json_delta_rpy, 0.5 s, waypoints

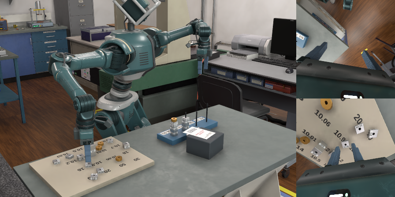R 190 -699 61, -1 0 -100, 57 -82 0, 36. L 381 169 209, 0 0 -100, 0 100 0, 110. Base. Camera 879 -1665 678, -39 86 -32, 91 41 -1

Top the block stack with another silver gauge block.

{"right": {"position": {"x": 0.4, "y": 1.1, "z": -26.9}, "rotation": {"roll": 0.3, "pitch": 0.1, "yaw": 0.7}}, "base": {"forward": -0.1, "left": -0.1, "turn_left": 0.0}}
